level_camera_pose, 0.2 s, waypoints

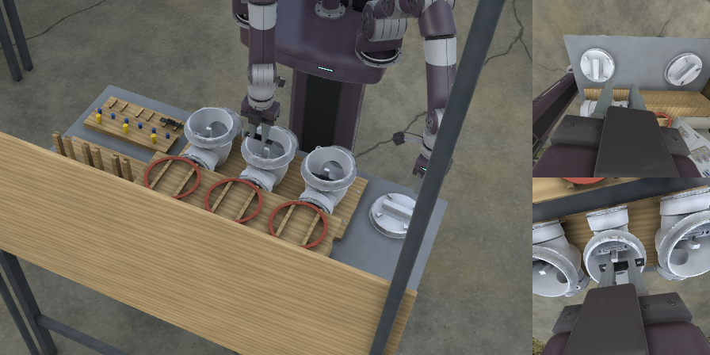R 19 1350 1325, -1 100 1, -91 -2 41, 25. L 425 1277 1087, 0 100 0, -55 0 -83, 30. Base. Camera 1559, 2 76 65, 100 -3 0
R505837581499600501409498541025 L606819522500600500445500417030 B500500500

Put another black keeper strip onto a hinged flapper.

R509847578501600500409501541000 B500501500
